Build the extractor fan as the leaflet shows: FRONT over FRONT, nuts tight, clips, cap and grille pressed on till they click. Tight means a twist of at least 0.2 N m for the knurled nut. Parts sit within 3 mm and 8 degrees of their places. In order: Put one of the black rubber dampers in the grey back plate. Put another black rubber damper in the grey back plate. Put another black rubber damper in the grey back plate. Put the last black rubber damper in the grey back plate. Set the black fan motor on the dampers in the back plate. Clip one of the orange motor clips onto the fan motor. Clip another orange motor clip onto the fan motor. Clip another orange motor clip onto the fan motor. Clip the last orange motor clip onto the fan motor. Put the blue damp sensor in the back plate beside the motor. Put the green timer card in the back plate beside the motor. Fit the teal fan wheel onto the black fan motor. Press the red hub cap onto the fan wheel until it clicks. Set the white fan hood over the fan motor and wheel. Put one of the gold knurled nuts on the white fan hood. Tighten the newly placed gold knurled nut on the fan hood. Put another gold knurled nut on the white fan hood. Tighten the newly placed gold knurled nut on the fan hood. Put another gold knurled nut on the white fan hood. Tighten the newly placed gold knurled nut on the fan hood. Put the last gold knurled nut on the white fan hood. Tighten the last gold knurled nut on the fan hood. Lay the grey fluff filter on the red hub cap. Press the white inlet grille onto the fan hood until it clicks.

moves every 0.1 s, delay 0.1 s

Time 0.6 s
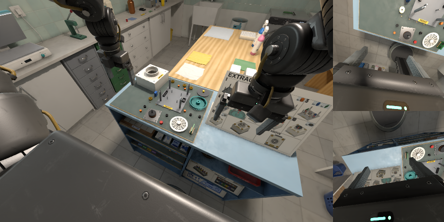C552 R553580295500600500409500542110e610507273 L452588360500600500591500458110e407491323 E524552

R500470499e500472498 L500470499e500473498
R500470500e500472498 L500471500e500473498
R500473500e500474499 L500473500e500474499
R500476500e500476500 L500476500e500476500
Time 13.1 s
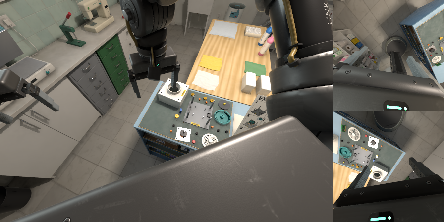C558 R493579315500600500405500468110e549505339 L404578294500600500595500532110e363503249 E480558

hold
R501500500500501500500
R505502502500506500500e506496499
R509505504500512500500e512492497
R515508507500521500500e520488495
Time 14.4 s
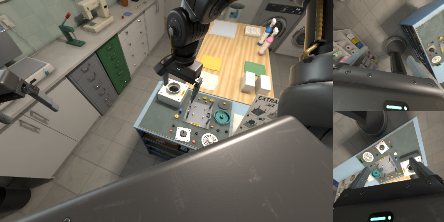C558 R515590325500600500426500567110e571503337 L404579294500600500595500532110e363503249 E480558

R534517515501547500500e533507497
R535517515500548500500e533514498
R535517515500548500500
R535518516500548500500
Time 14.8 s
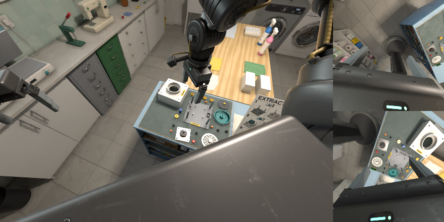C558 R528597331500600500479500598110e584506337 L404579294500600500595500532110e363503249 E480558

R535518516500547500500
R535518516500548499500
R534517516500548499500e531518494
R534517515500547499500e530516492
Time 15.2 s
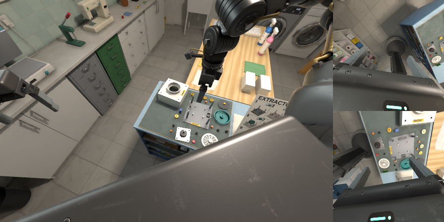C558 R541604336500600499541501591110e598514335 L404578294500600500595500532110e362503248 E480558

R534517515501547500500e531517490
R535518515501548500500e531519489
R535518516501548500500
R535518516500548500500
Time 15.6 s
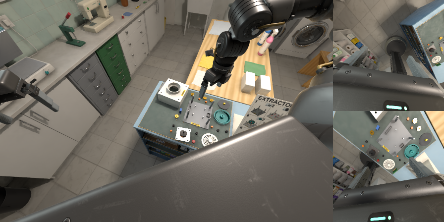C558 R554611342500600500586500550110e610521332 L404579294500600500595500532110e363503249 E480558

R534517515500547500500
R534518515500547499500
R534517516500547499500e520516488
R534518516500547499500e519515488
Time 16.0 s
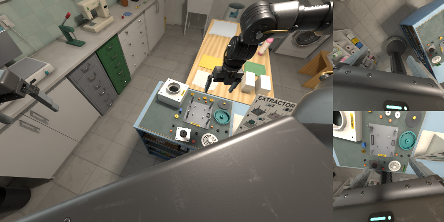C558 R567617348500600500599500490110e620529327 L404578294500600500595500532110e362503249 E480558

R534517515501547500500e519514486
R531516513501542500500
R526513511501535500500
R519509509500527499500
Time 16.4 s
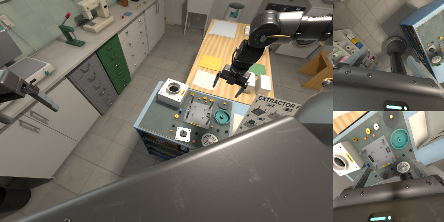C558 R580624353500600500577500437110e627535322 L404578294500600500595500532110e363503249 E480558

R513507506500519499500
R507503504500511500500
hold
hold
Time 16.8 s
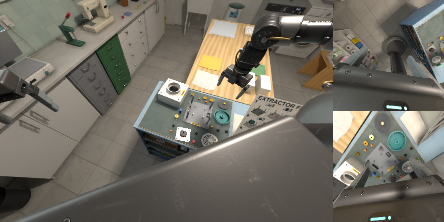C558 R585626355500600500561500420110e629538320 L404578294500600500595500532110e363503249 E480558

R500500500
hold
hold
hold
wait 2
